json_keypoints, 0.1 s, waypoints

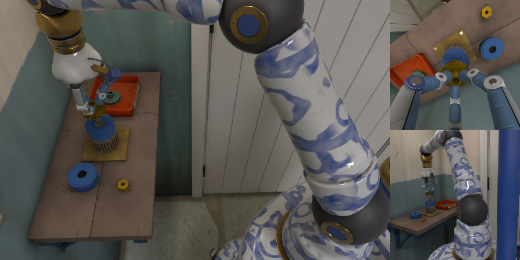R 416 -391 151, -1 0 -100, 98 22 -1, 11, tips 0 -13 146, 12 7 146, -12 7 146. Base. Camera 363 114 632, -21 -59 -78, -94 33 1
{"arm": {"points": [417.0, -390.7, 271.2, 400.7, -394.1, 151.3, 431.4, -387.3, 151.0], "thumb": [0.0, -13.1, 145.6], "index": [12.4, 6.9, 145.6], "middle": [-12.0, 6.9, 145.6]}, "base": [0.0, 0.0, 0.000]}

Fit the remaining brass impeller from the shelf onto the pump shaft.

{"arm": {"points": [417.1, -390.7, 251.8, 406.3, -392.8, 131.9, 425.8, -388.4, 131.7], "thumb": [0.0, -1.9, 140.1], "index": [-3.4, -2.0, 136.6], "middle": [3.8, -2.0, 136.2]}, "base": [0.7, -0.7, 0.000]}
